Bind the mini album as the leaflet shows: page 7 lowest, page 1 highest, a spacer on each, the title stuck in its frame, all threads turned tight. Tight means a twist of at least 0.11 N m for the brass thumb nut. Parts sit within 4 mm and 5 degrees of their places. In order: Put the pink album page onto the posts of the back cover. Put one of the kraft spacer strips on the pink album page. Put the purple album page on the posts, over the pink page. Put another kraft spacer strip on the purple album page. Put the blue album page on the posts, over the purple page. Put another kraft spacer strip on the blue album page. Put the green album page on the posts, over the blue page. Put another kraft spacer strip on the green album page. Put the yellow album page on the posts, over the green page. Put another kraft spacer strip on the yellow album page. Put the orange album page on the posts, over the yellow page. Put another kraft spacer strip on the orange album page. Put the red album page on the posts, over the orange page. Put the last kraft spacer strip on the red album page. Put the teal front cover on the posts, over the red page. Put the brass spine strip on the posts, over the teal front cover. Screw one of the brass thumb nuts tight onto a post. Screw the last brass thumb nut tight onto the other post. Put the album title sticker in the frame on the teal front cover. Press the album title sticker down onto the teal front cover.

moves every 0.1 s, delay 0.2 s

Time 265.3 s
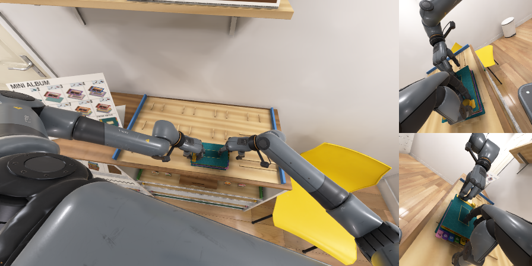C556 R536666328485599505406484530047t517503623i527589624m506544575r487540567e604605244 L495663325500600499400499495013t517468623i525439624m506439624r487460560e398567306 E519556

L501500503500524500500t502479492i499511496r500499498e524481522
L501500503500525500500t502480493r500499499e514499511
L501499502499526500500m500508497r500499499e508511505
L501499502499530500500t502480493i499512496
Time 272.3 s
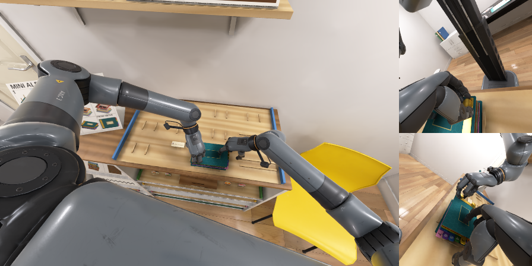C556 R536666328485599505406484530047t517503623i527590624m506544575r487540567e604604244 L495663325499600499458500591016t517470624i525437625m506438626r487460567e422562325 E519556

L500500501500504500500t501484495i499508497m500507497r500500497
L500500501500505500500t501486495i499509497r500500497
L500499500500507500500t501485495i499510497m500508496r500500497
L500499500500508500500r500500497
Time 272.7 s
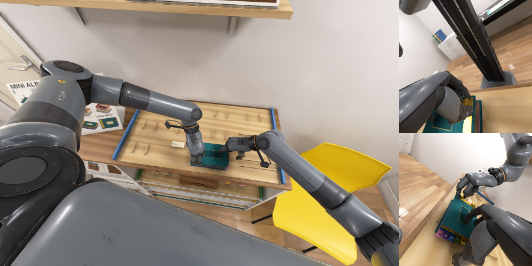C556 R536666328485599505406484530047t517503623i527590624m506544575r487540567e604605244 L495663325499600499463500593013t517467623i525437624m506438624r487460563e423563326 E519556

L500500501500508500500
L500500501500511500500i499509497m500508497r500499497
L500499500500517500500
L500499500500522500500
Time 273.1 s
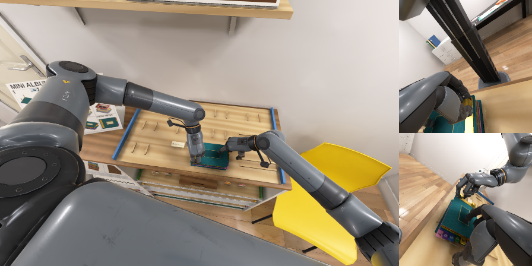C556 R536666328485599505406484530047t517503623i527590624m506544575r487540567e604604244 L495663325500600499475501597013t517468623i525437624m506438624r487460560e425563326 E519556

L500500500500523500500r500499498e518501506
L500500500500523500500
Ri499495501 L500499500500523500500
L500499500500523500500
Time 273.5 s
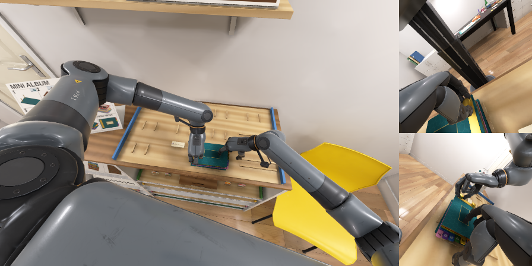C556 R535666328485599505406484530047t517503623i527590624m506544575r487540567e604604243 L495663325500600500506500600013t517468623i525437624m506439624r487458557e431564328 E519556

L500500500500523501500t501482494i499510497m500508496r500499500
L499500501500520501500t501479492i499512496m500509495e514499503
L499499501500514500500t501477491i499513495m500510495
L499500501500509500500t500478491
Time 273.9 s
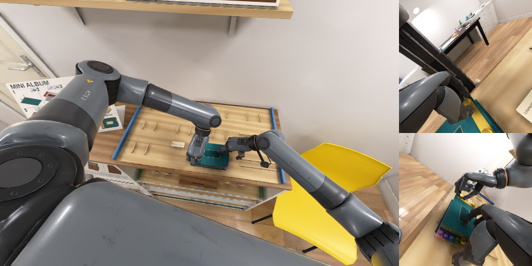C556 R536666328485599505406484530047t517503623i527590625m506544575r487540567e604604244 L495663325500600499539501592013t518468623i525437624m506439624r486457556e438565330 E519556

L499500501500508500500
L499499500500508500500t499478491
L499499500500508500500
L500500501500498500500
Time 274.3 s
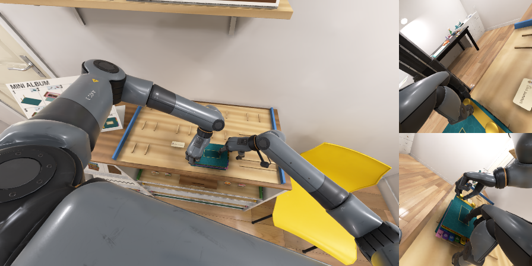C556 R535666328485599505406484530047t517503623i527590625m506544575r487540567e603605244 L495663325500600499553501585012t519467623i525438624m506439624r486457557e441565331 E519556

hold
hold
hold
hold
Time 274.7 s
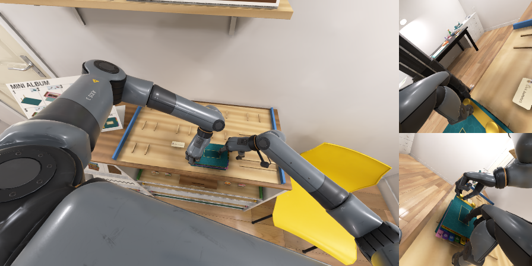C556 R536666328485599505406484530047t517503623i527589625m506544575r487540567e604605244 L495663325500600499552501585012t519467623i525438624m506439624r486457557e441565331 E519556

L499500500500511500500
L499500500500520500500t498478491
L499500500500515500500
Ri499495500
hold
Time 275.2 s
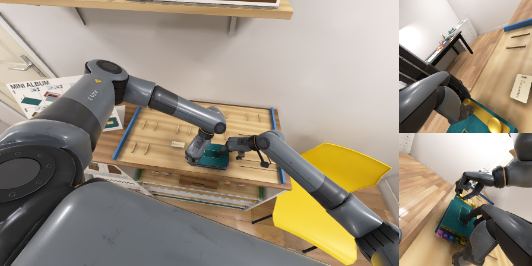C556 R536666328485599505406484530047t517503623i527589625m506544575r487540567e604605244 L495663325500600500564500577012t519467623i525438624m506439624r486457557e443565331 E519556

hold
Lt498488496i500507498m500505498
Lt500499500i500500501m500501500
Lt500501500i500499500m500499500
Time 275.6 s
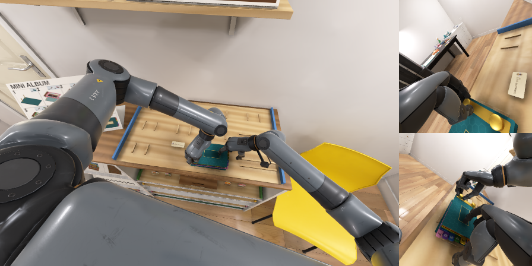C556 R535666328485599505406484530047t517503623i527590624m506544575r487540567e603605244 L495663325500600500567500574013t519468623i525437624m506439624r486457557e443565331 E519556

Lt500501500i500498500m500498500
Lt499501499i500498499m500497499
Lt499502500i500497500m500497500
Lt499502500i500498500m500497500
Lt500502500
Lm500499500
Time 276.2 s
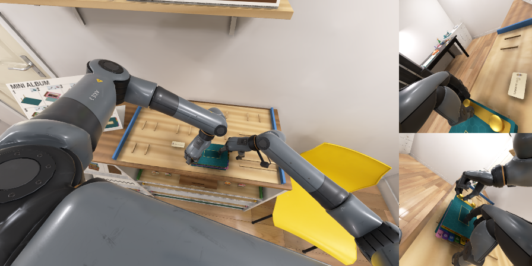C556 R536666328485599505406484530047t517503623i527589624m506544575r487540567e604605244 L495663325500600500567500574020t519471623i525434624m506436624r486457557e443565331 E519556

Lt499502500i500499500m500498500r500502504
Lr500503506
Li500499500r500503507
Li500499500r500500506
Lr500500504
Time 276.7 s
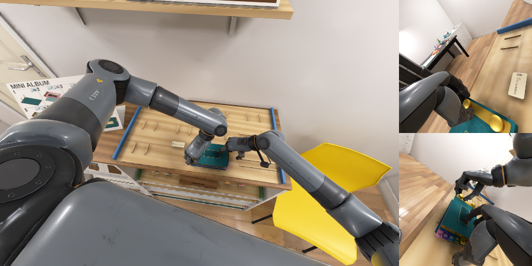C556 R536666328485599505406484530047t517503623i527589624m506544575r487540567e604605244 L495663325500600500567500574024t518474623i525433624m506433624r487459561e443565331 E519556

Lr500500503
L501501500
hold
hold
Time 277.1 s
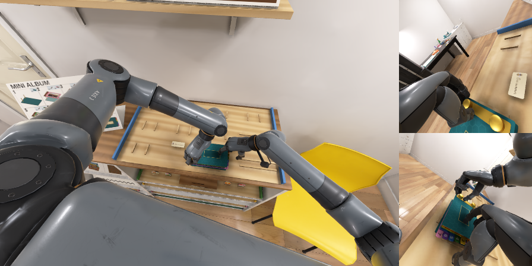C556 R536666328485599505406484530047t517503623i527589624m506544575r487540567e604605244 L495663325500600500567500574025t518474623i525432624m506432624r487460566e443565331 E519556

Lt499501501
hold
L500499500
L500494500
L500488501
L500479501e496485502
L500474500
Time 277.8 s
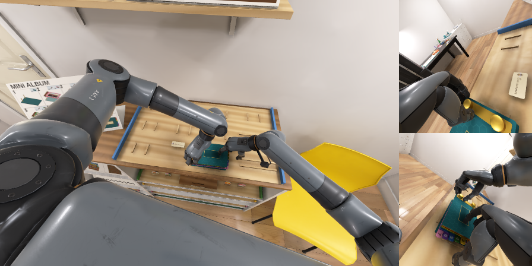C556 R536666328485599505406484530047t517503623i527589624m506544575r487540567e604605244 L495662325500600500567500574026t517475624i525432624m506432624r487460567e443565331 E519556

L500482500
L500494501
hold
hold
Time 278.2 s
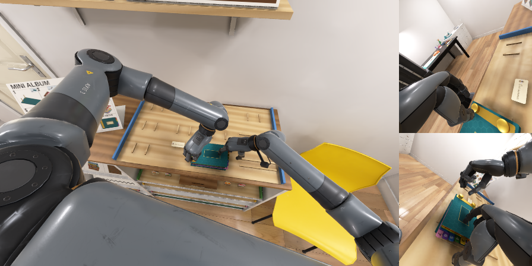C556 R536666328485599505406484530047t517503623i527589624m506544575r487540567e604605244 L495654325500600500567500574026t517475624i525432624m506432624r487460567e441559332 E519556

hold
Lt500504501i501494502m500503498
Lt500515502i502482503m500516487
Lt500527500i503472501m500523470
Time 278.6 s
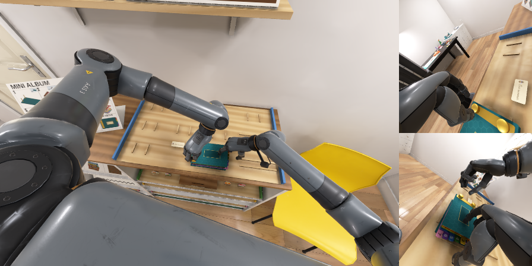C556 R536666328485599505406484530047t517503623i527589624m506544575r487540567e604605244 L495654325500600500567500574026t517475624i525432624m506432624r487460567e441559332 E519556

Lt501531498i503472499m500519459
Lt500525496i502479496m500509466
Lm500502483
Lm500501494
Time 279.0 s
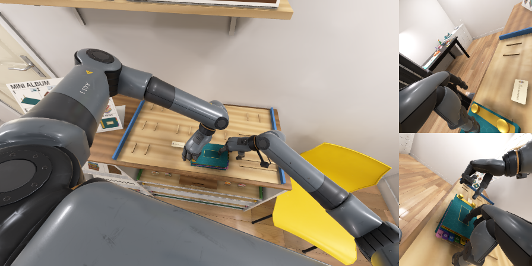C556 R536666328485599505406484530047t517503623i527589624m506544575r487540567e604605244 L495654325500600500567500574057t517503624i528402626m506456588r487460567e441559332 E519556

Lm500500497
hold
Lt500498501i500502501m500499498
R501499499 L500499501500495500500t500487502i499512502
R501490499 L498497503500486500500t500482502i498517502
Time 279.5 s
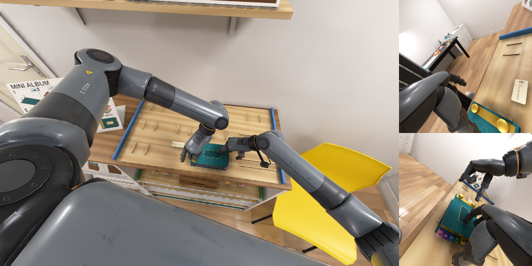C556 R536666328485599505406484530047t517503623i527589624m506544575r487540567e604605244 L495654325500600500567500574070t517513622i529395623m506457576r487460567e441559332 E519556

R502481500499503498500i500497500 L494496506500474500500
R504476500499509498500i500503500 L490497509500463500500t500490500i499510500e473496494
R507479499499513497500i500504500 L488498511500458500500t500490500i499510500e470495492
R509483498498515496500i500504500 L488499511500457500500t500487500i499510500e466494489
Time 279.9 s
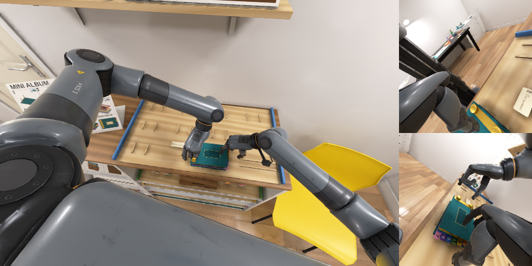C556 R536660328487599504407486533044t517503623i527585625m506544575r487540567e605603243 L493652326500600500544500590045t517496624i527411625m506456575r487460567e436559330 E519556

R513487498498516496500 L489500511500457499500t500489500i499510500e466494487
R515490498498516497500 L489500511500457499500t500492500i499511500e466492485
R517494497498515497500 L489500511500457500500t500494500i499511500e467493483
R517495497498515496500 L489500511500457500500t500493500i499507500e469491482
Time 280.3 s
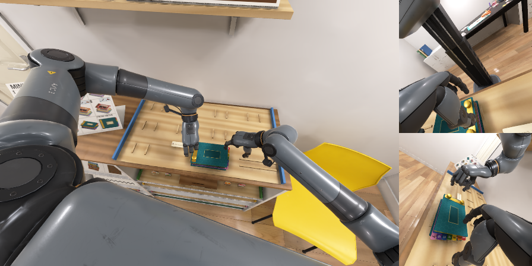C556 R542653327493600504416492554047t517503623i527589625m506544575r487540567e608602237 L488652332500600500480500598027t517483624i526423625m506456575r487460567e423557326 E519556

R518497497498516496500 L489500510500456499500t500499499i499506499e469488480
R518498498498516497500 L488500510500456499500t501489497i499514496m500500498r500500498e471488479
R517497498498512497500 L488500511500457500500t500500499i500502500m500501500r500499500e476487480
R516498498499508498500 L489500511500457500500t500493499i499505499m500500499r500500499e480484481
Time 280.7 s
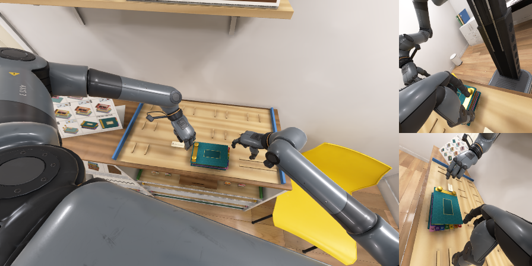C556 R549651326499600501431498573047t517503623i527589625m506544575r487540567e609602231 L484652336500600500424500565016t517477624i525433625m506456575r487460567e409552318 E519556

R512499498499504499500 L491501509501463500500t500502501i501493501m500500501r500500501
L493501507501471500500t500501501
R501500500 L494501506501477500500
L494501506501479500500i500498501
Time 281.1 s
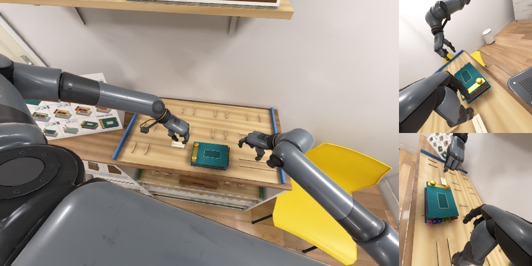C556 R555650325501600499439501580047t517503623i527589625m506544575r487540567e610602228 L479652341499600500401499511010t517473623i525436624m506456574r487460566e400546311 E519556

L496502505500480499500
L497502503500481499500
L496502502500482500500
L495502503500483500500
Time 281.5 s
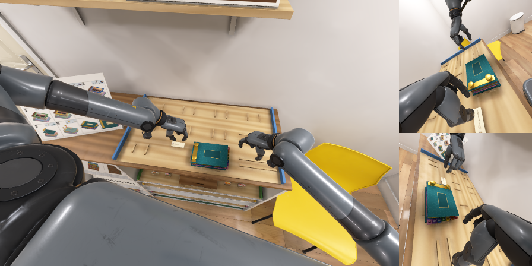C556 R555651325501600499439501579047t517503623i527589625m506544575r487540567e610602228 L477653344499600499402499480014t517475623i525433625m506456575r487460566e397544307 E519556

L495503504501483500500
L496505505501479500500
L495507506500472500500
L494509506501467499500
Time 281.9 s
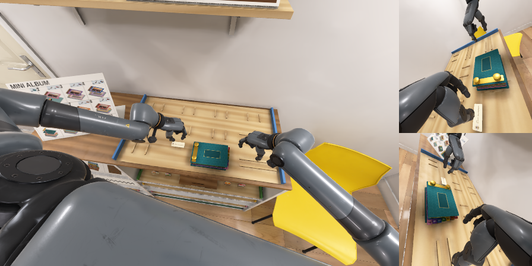C556 R555650326501600499439501579047t517503623i527589625m506544575r487540567e610602228 L475654345499600499411499455014t517475623i525433625m506456575r487460567e392551301 E519556

L495511506501462500500
L496513505501458500500
L498515504501456500500
L499516502501457500500
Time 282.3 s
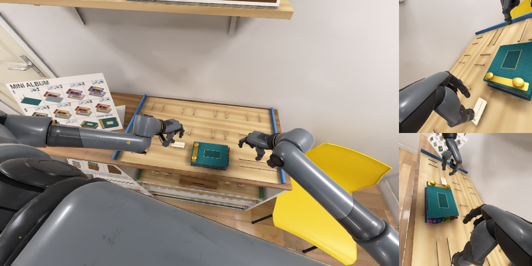C556 R555650326501600499439501579047t517503623i527589625m506544575r487540567e610602228 L473658347499600499445499416014t517475624i525433625m506456575r487460567e388564294 E519556

L500513500501466501500
L501511500500476501500
L501509500500487500500
L501508499
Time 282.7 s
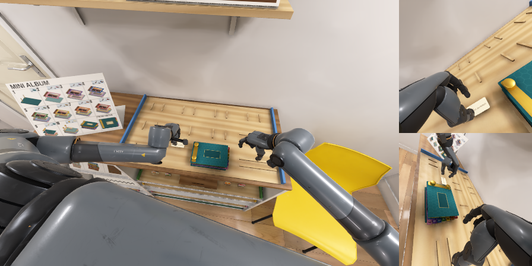C556 R555651325501600499439501579047t517503623i527589625m506544575r487540567e610602228 L472664348500600500498500400014t517475624i525433625m506456575r487460567e392581291 E519556

L500505499500500501500e502501503
L500502500
hold
hold
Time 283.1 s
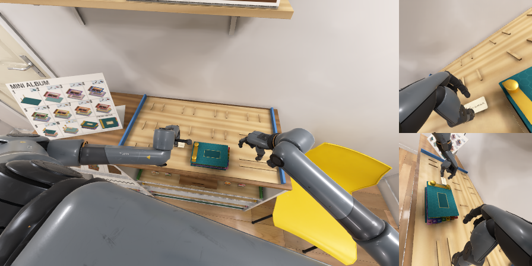C556 R555650325501600499439501579047t517503623i527589625m506544575r487540567e610602228 L472666348499600500506500400014t517475624i525433625m506456575r487460567e395586291 E519556

hold
hold
L500500499
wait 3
L500510499
L500518499
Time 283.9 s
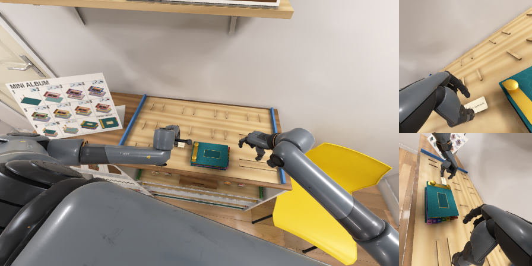C556 R555650325501600499439501579047t517503623i527589625m506544575r487540567e610602228 L472667348499600500505500400014t517475624i525433625m506456575r487460567e395586291 E519556

L500516499
L500509500
L500504500
hold
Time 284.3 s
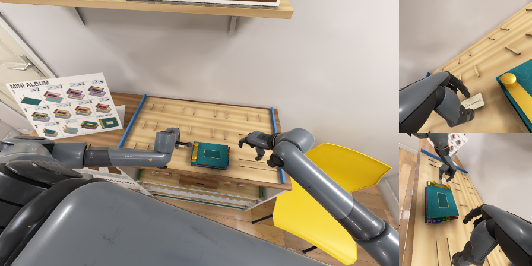C556 R555650325501600499439501579047t517503623i527589625m506544575r487540567e610602228 L472672348499600500505500400014t517475624i525433625m506456575r487460567e396589291 E519556

hold
Lt500497500i500501500
Lt500495500
Lt500495500
Lt500495500
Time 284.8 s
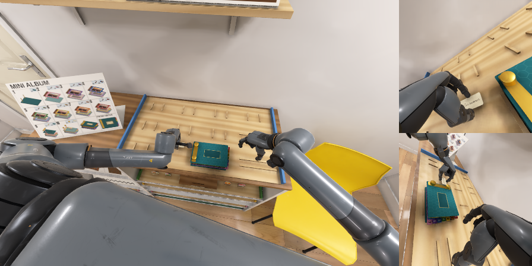C556 R555650326501600499439501579047t517503623i527589625m506544575r487540567e610602228 L472673348499600500505500400013t517475624i525433625m506456575r487460567e396589290 E519556

Lt500496500
Lt500501500i500501500
Lt500497499i499506499m500500499
Lt500495498i499508498m500500497r500500498
Lt500493498i499508498r500500497
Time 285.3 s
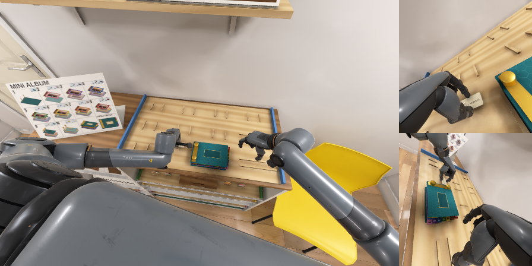C556 R555650326501600499439501579047t517503623i527589625m506544575r487540567e610602228 L472673348499600500505500400008t517469624i525433625m506456575r487460567e396589290 E519556

Lt500494499i499508498m500500497
Lt501495499m500500497r500500497
Lt501494499i500508498m500500497r500500497
Lt501493498i499509497m500500497
